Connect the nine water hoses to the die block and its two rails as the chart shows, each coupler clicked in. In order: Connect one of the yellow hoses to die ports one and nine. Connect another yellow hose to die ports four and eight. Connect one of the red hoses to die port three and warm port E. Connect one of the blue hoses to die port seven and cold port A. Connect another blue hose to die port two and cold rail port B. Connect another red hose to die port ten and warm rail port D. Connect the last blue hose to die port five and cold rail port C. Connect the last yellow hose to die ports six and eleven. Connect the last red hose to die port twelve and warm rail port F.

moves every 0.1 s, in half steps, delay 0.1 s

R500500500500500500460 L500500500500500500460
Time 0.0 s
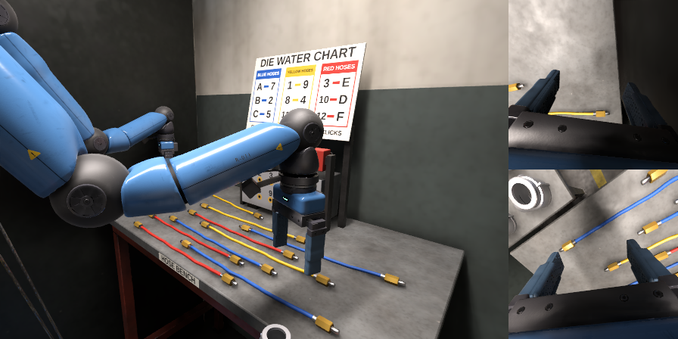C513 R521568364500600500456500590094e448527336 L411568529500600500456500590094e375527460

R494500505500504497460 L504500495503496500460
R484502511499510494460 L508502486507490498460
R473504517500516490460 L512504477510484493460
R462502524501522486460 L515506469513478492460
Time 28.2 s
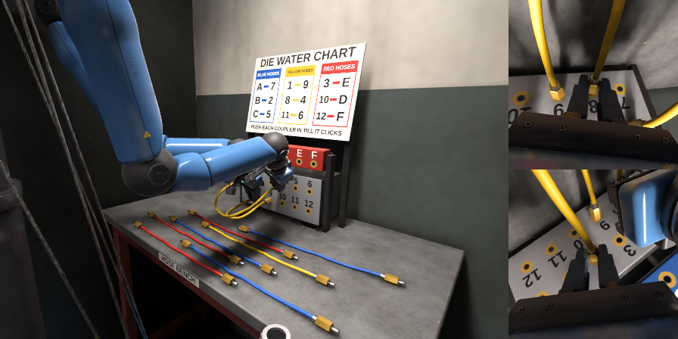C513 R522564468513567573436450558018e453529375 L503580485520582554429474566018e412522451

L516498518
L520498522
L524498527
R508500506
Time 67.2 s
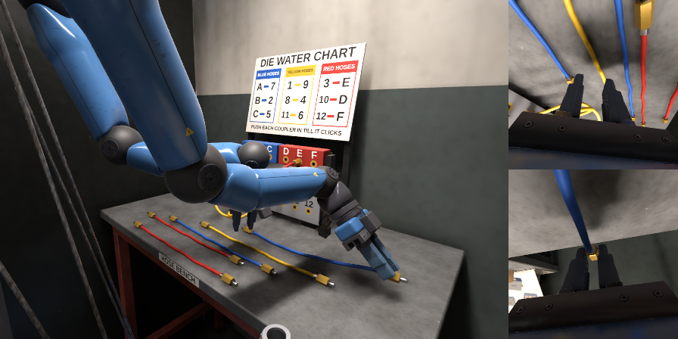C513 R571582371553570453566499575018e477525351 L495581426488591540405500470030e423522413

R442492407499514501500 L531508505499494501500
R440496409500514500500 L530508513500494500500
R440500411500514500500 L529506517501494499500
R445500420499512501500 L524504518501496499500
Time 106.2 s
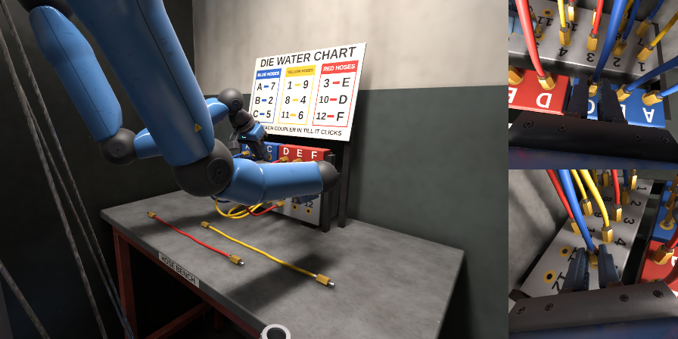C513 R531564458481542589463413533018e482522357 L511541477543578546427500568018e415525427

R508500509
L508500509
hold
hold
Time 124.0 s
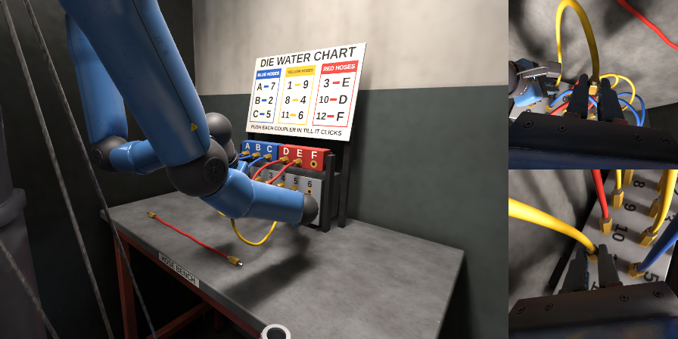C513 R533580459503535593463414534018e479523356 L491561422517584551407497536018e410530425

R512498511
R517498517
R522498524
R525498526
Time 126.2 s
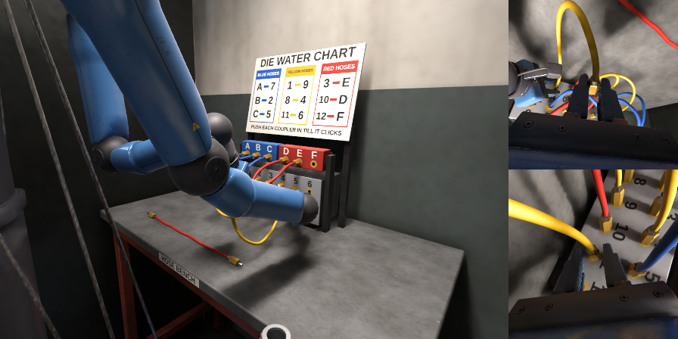C513 R533580460503536593463414534030e479522356 L491561422517584551407497536018e410530425

R500500497 L503500500500502500500
R499494484 L512496497500506503500
R499488464 L524492491502512504500
R504488444 L537488483504516508500
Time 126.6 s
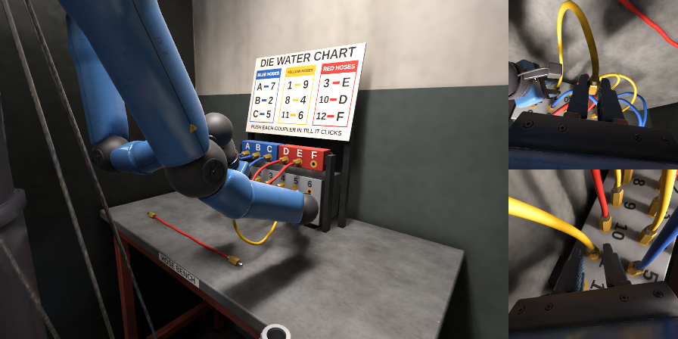C513 R533579458504536593463414534030e478523355 L492561422517584551408496538018e411530424

R511492431503500500500 L550488480506520512500
R517500426504500498500 L565494483508522516500
R522508427504500498500 L578500493511522518500
R521510434506500499500 L583504512512520521500
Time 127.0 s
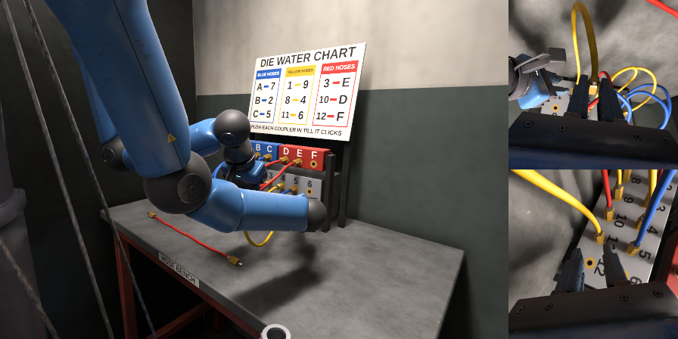C513 R535578444504534594462414533030e473527346 L503559419517584552415486550018e422528420

R516510445 L583508529513518522500
R505508459504498501500 L579506548515516521500
R495504469 L572504561516514519500
R488502476503500500500 L562506568517512517500
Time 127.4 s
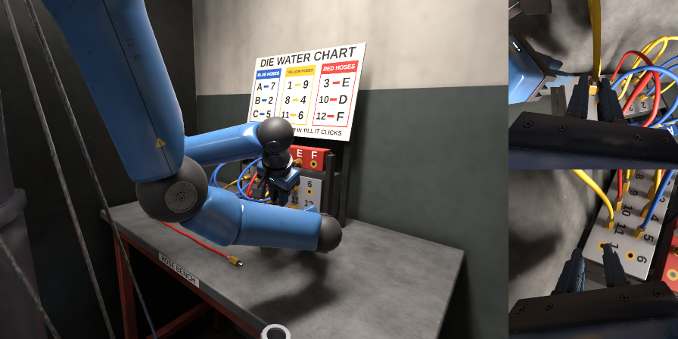C513 R539580431503531595462412530030e473527342 L521561425511580559426466559018e440522416

R483500483 L554508572517510515500
R486500489 L540510567512508511500
R485500494 L530510557507506508500
R487498498 L522506541
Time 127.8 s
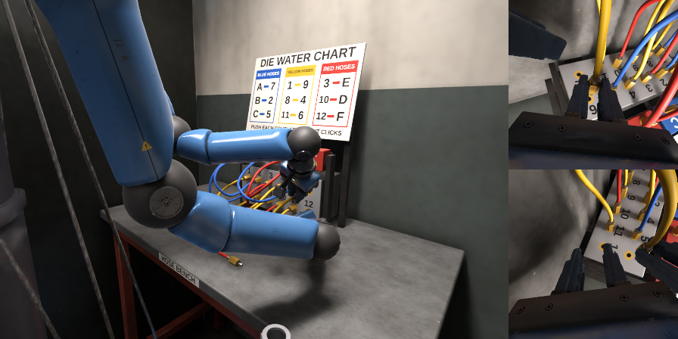C513 R536580427503530595462412529030e469528339 L533563440506574567436451559018e452516417

R488500499 L514502525
L506500512
R498498499
hold
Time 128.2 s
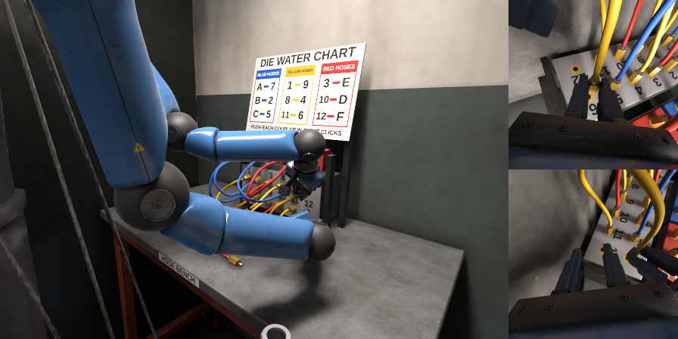C513 R534580427503530595462412529030e467529338 L537564446506573568437450560018e455515419

L498498499502500501500
hold
L503500500
L508502503500502500500
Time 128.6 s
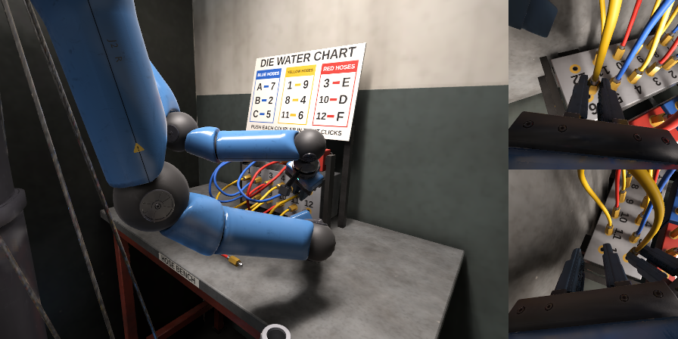C513 R534580426503530595462412529030e467529338 L537564446505573568438449559018e455515419

L512500507500504500500
L511500508
L508500509
L509500512
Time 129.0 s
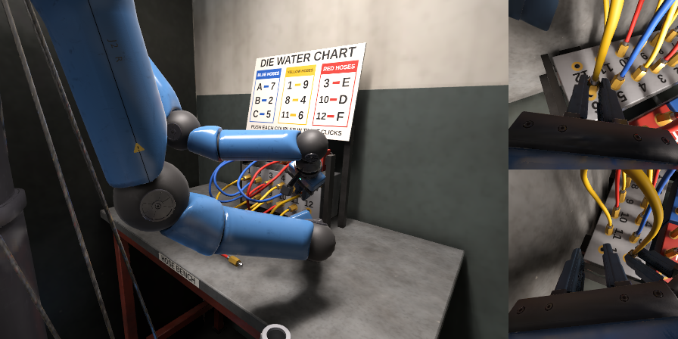C513 R534580426503530595462412529030e467529338 L539564447506573568439449560018e457513420

L512498514
L510498513
L509498512
hold
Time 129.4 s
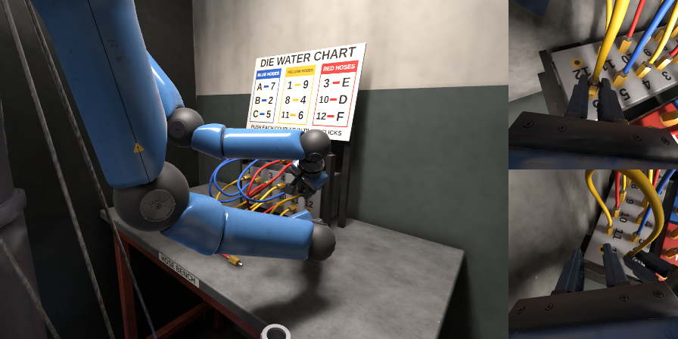C513 R534580426503530595462412529030e467529338 L541564450506573568439449560018e459512420

R502500501499500502500
hold
hold
L510498510
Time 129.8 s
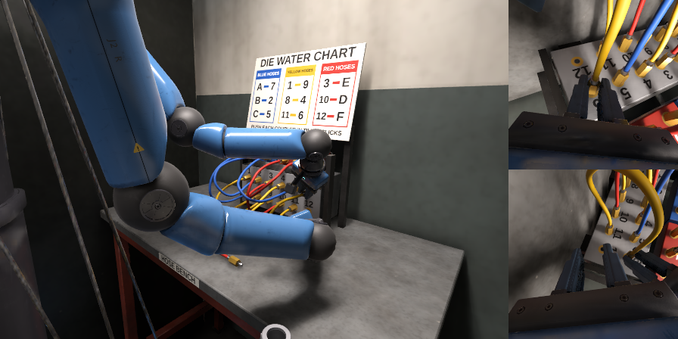C513 R534580426503530595462412529030e467529338 L542564450506573568439449561018e459512420

L515498516
L519500521
L523500527
L522500524
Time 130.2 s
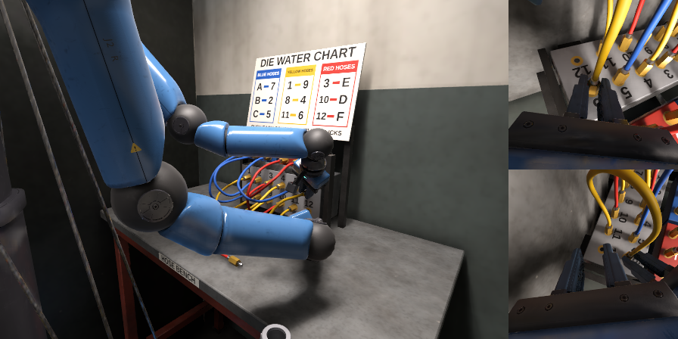C513 R533579426503530595462412529030e467529338 L542564451505573568439449560018e461510421

hold
R504504505
L519498519502504494500
hold
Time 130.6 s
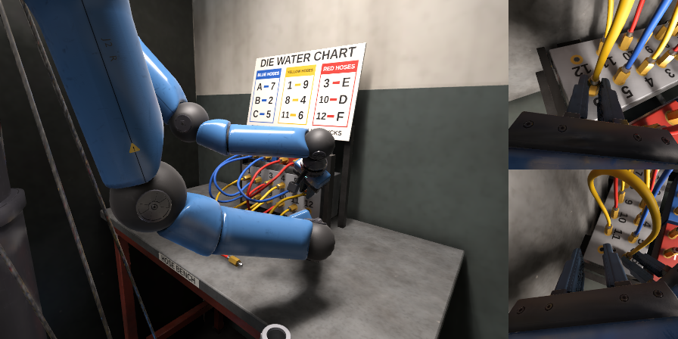C513 R533579426503530595462412529030e467529338 L543564451504574567439448560018e462509421

hold
L510500510
L502500501
L497500498
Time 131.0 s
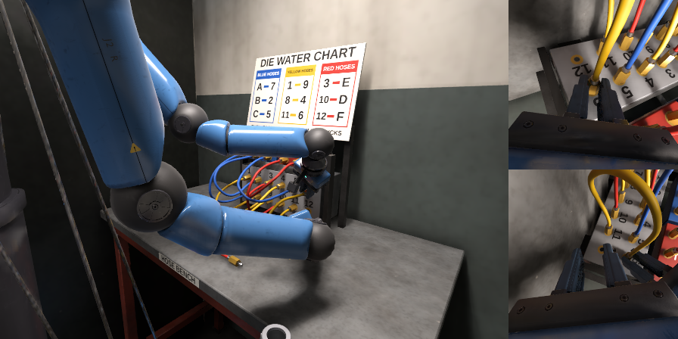C513 R533580426503530595462412529030e467529338 L543564451506574568439449561018e460511421

L495500496
L495500496
hold
hold
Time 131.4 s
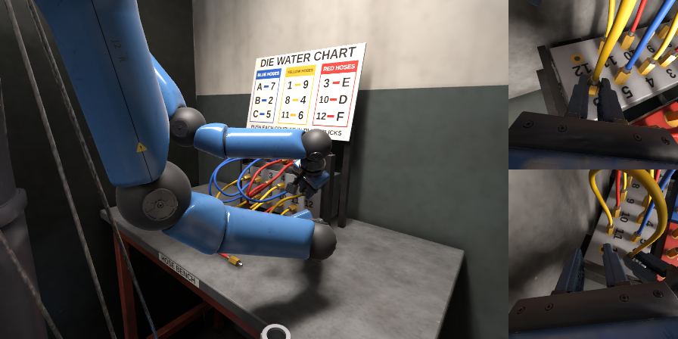C513 R534580427503530595462412529030e467529338 L543564451507573568439450561018e459512421

hold
L496498495500500500512
hold
hold
hold
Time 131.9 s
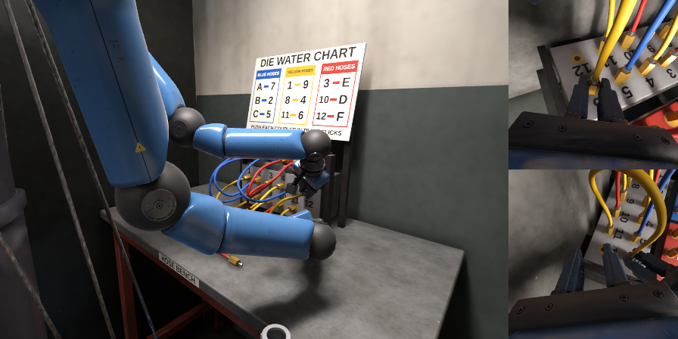C513 R534580427503530595462412529030e467529338 L543564451508573568439450561020e459512421

hold
L498500499
R500500500
R500502497494506501500 L498496496
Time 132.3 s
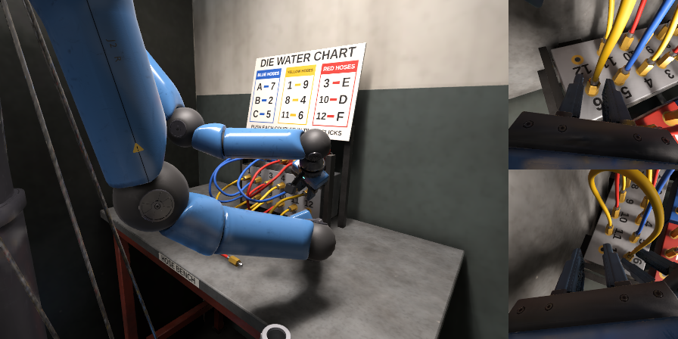C513 R534580426503530595462412529030e467529338 L542564450508573568439450561030e459512421

R499502492489512502500 L498486489
R496500482485518504500 L497476480
R495500476481522506500 L496464475501498498500
R493502472476524505500 L494446478505496494500
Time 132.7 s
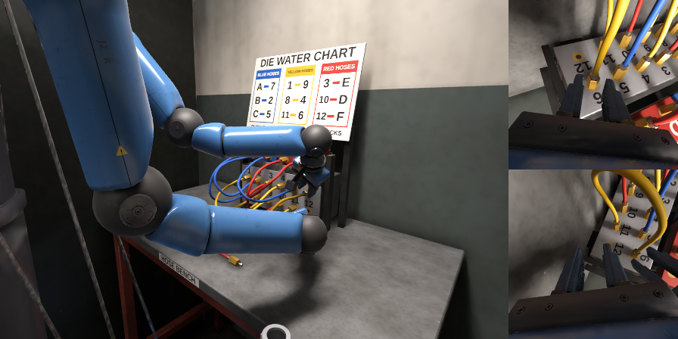C513 R534581424512539591468415541030e461530336 L542560448508573568438450561030e458512420

R494502471475526507500 L491428488508494489500
R493502470475526507500 L482420501511490486500
R490504470476526505500 L472416514513488482500
R488504469476526505500 L453422527516484482500
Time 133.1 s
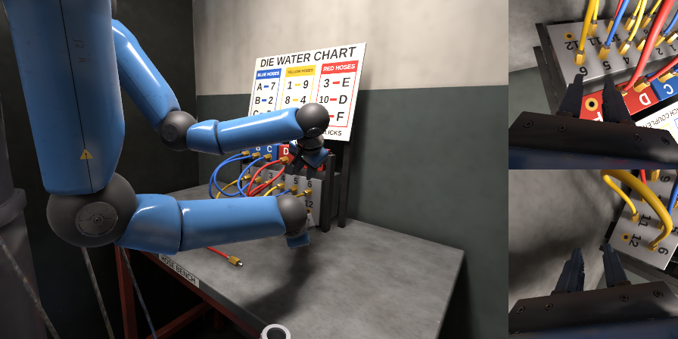C513 R532581417527556578482423562030e451530330 L539544446510567573430452554030e456514418

R487502468478526506500 L434432539517480480500
R485502469478524506500 L421448546514478481500
R484504471479522505500 L412462552513478482500
R483504473481520506500 L408474554512476484500
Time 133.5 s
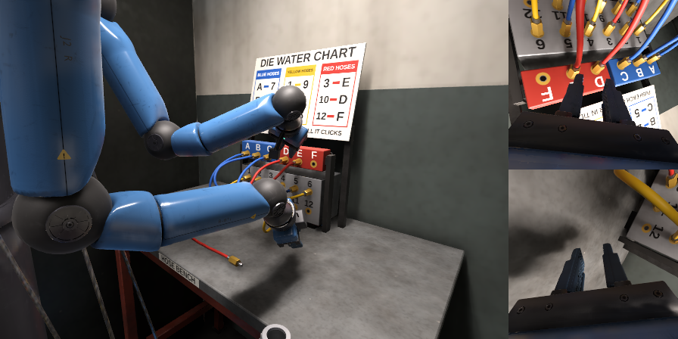C513 R529582410537570561498435576030e445530326 L524531454509558581417459538030e446520420

R483504475481520506500 L404484553509476484500
R481504479482520504500 L404492553509476484500
R480502480484518505500 L402498552509476484500
R479502482484518505500 L400504548508476486500
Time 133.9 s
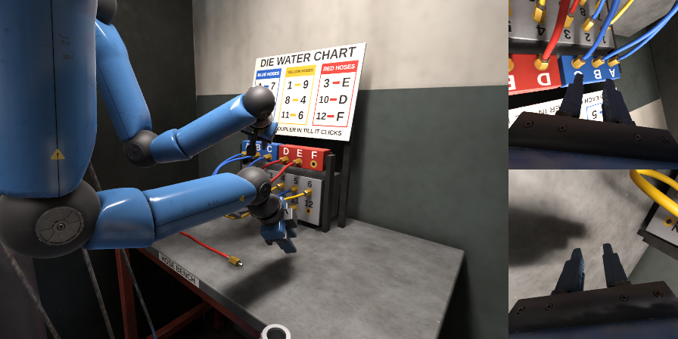C513 R525583405543579545512446583030e443530322 L503528466501552585408468521030e431526424

R476504482484518505500 L400510545507476488500
R475504484484518505500 L402516542507476488500
R475502487484518505500 L401522539504474488500
R473502490484516505500 L401530534502472487500
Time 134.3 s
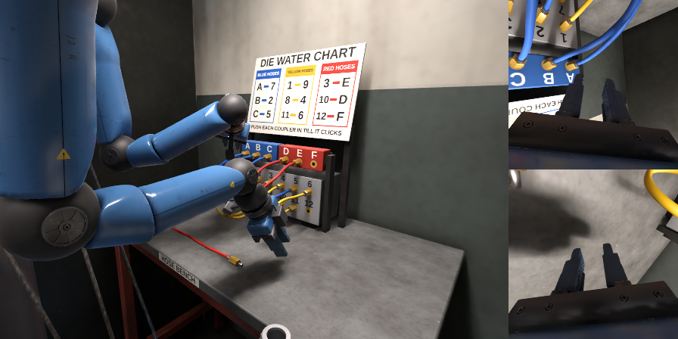C513 R520583401544585529526457587030e444529321 L481530475491549587403477503030e414530427

R470502490484516505500 L401536529501472488500
R468502493485518504500 L405544522500472487500
R467504498485518504500 L407552516497472488500
R466504499485516507500 L408558510496470489500
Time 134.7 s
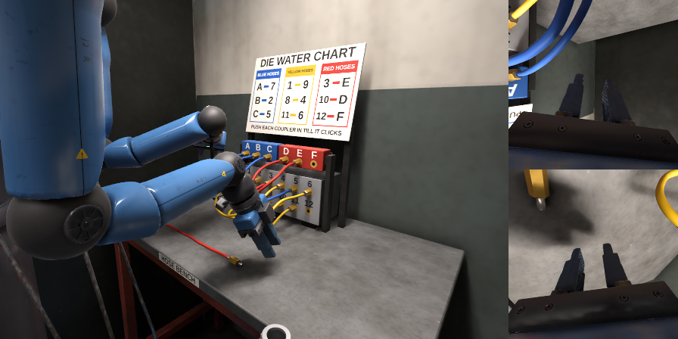C513 R512584399544589510540470587030e448530323 L457541482476551583403488479030e394530427

R463502503484516508500 L413564503494470488500
R462502504485518507500 L417568498494470488500
R462502504485518507500 L418572494494468488500
R461502506485516507500 L421574489491468488500
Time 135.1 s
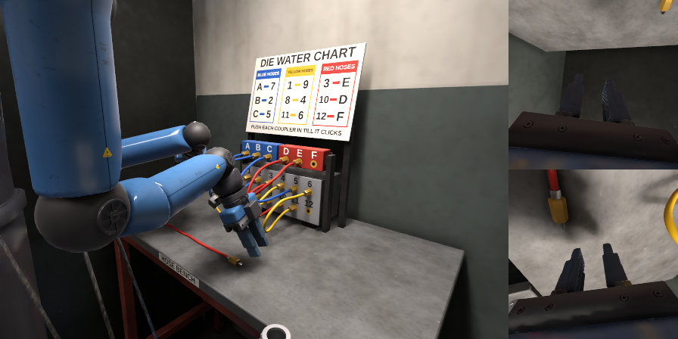C513 R505584400541591496551480584030e450530327 L440554482464556574408495460030e384528424

R461502509485516507500 L423576486491468488500
R460500508485516507500 L426578483491468488500
R460500508485516507500 L430576481491470488500
R464500508486516505500 L441568482491474488500
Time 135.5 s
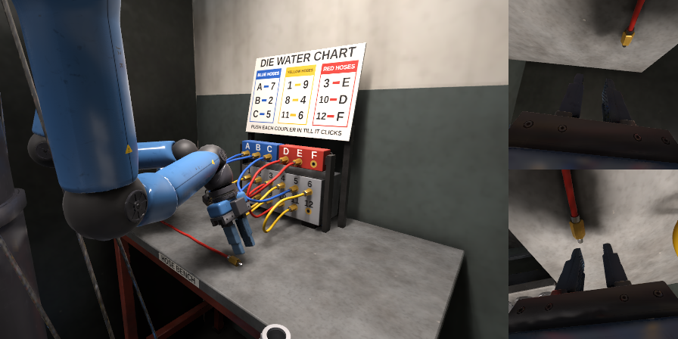C513 R496585401536592481562492578030e453530334 L423571479453565560421499439030e376525419

R470500510489512504500 L450558483492476491500
R478500506492508504500 L465542487495482494500
R485498504496506502500 L479526492498490496500
L491512496498496499500
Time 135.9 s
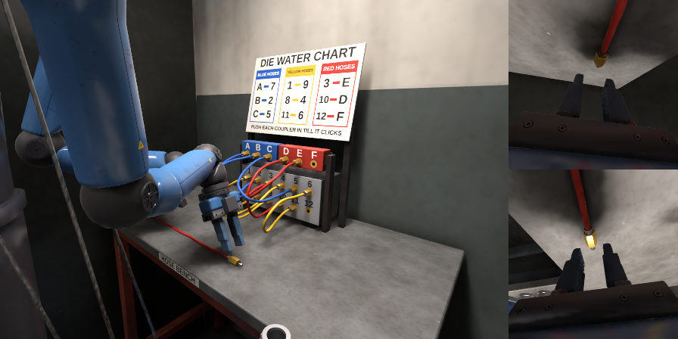C513 R490585403531591472568499573030e454530341 L413583475448570549432501427030e374524413

L497502498
hold
hold
R501516498499502502500 L504514498
R501532498 L507530498
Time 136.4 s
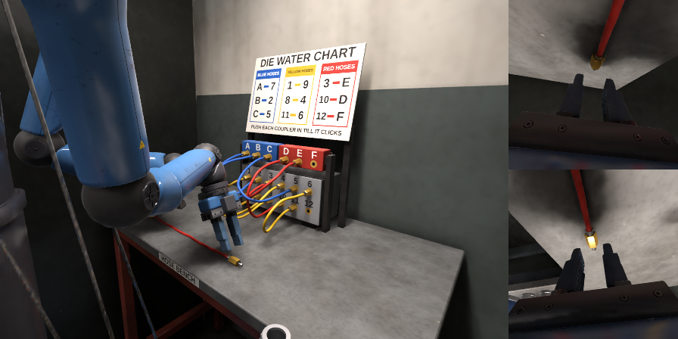C513 R489584403531591471569499573030e454530342 L413584475448570548432500426030e374524412

R503534500 L506532499
R500530500 L503528500
R500522500 L498522499498498499500
R500514500 L498516499
